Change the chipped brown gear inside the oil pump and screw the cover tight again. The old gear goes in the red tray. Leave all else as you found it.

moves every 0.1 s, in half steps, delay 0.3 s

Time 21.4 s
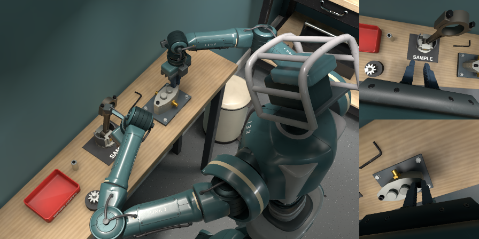C554 R512812515499600499561501579012e587761525 L467793442465588531566500575022e471758352

R498498500500378502500
R498498500500378502500
R498498500500380502500
R498498498500380502500
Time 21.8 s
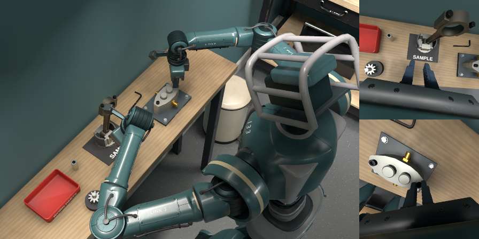C554 R512812515499600499478501598012e587760526 L467793442464588531566500575022e471758352

R500498498500380502500
R500498498500378502500
R500498498500378502500
R500498498500380500500
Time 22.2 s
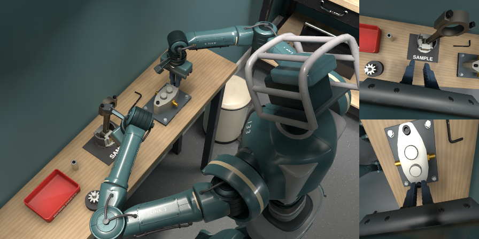C554 R512812515499600499411500546012e587758526 L467793442464588531566500575022e471758352

R500498498502380500500
R500498498500378500500
R502498498500380500500
R502498498500380500500
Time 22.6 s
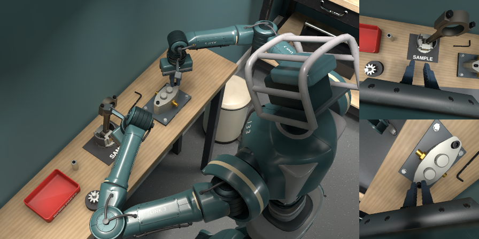C554 R512812515499600499408499460012e587757526 L467794442465588531566500575022e471758352

R502498500500388500500
R502498500500428500500
hold
hold
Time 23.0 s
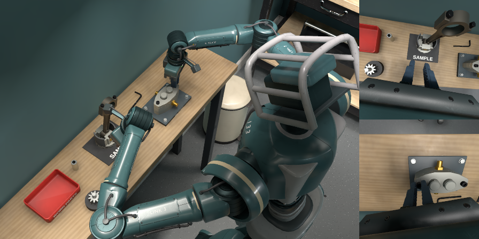C554 R512812515499600499472499404012e587757526 L467794442465588531566500575022e471758352

hold
R502498500500550500510
R502498500500598500505
R502498500500620500500
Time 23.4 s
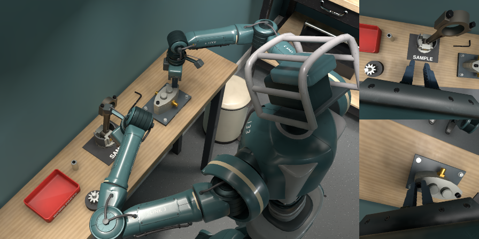C554 R512812515499600499493499400012e587756526 L467794442465588531566500575022e471758352

R500502500500622498500
R500502500498622498500
R500500500498620500500
R500500502500620500500
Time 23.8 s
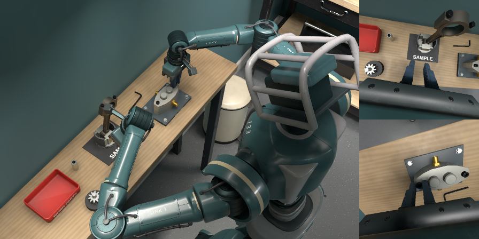C554 R512812515499600499433498426017e587757526 L467793442464588531566500575022e471758352

R500500500500620500500
R500500500500620500500
R500500500500622498500
R500500500498620498500
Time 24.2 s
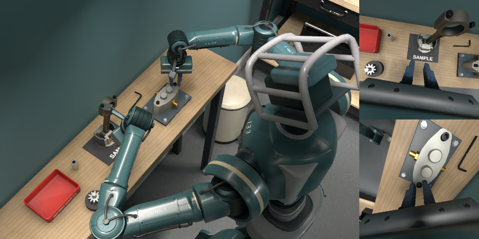C554 R512812515499600499400499505017e587758526 L467793442464588531566500575022e471758352

R500500500500620500500
R502500500500620500500
R500500500500620500500
R500500500500620500500
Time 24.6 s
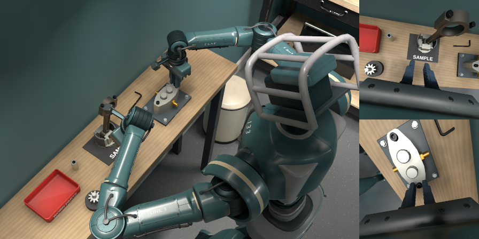C554 R512812515499600499440500580017e587759525 L467794442465588531566500575022e471758352

R500500500500620500500
R500502500500620500500e500500500
R500500500500620500500
R500500500498620500500
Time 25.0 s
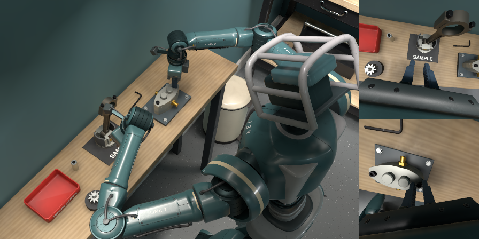C554 R512812515499600499524501597017e587760525 L467794442465588531566500575022e471758352

R500500500498620500500
R500500500500620498500
R500500500500620498500
R500500500500620498500
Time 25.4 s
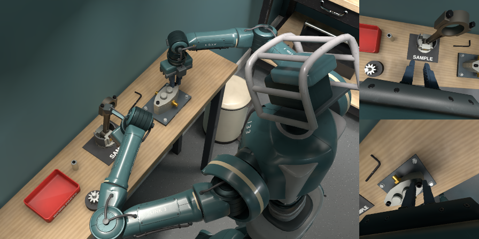C554 R512812515498600499590502543017e587761525 L467793442464588531566500575022e471757352

R500500500500622500500
R500500500500622500500
R500500500500604500483
R500500500500522500500
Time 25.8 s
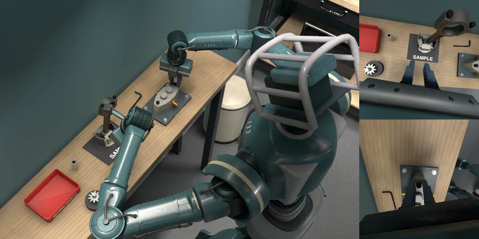C554 R512812515499600499591500459017e587763525 L467794442465588531566500575022e471757352

R500500498500434500500
R500500498500390500500
R500500498500380500500
R500500500500380500500
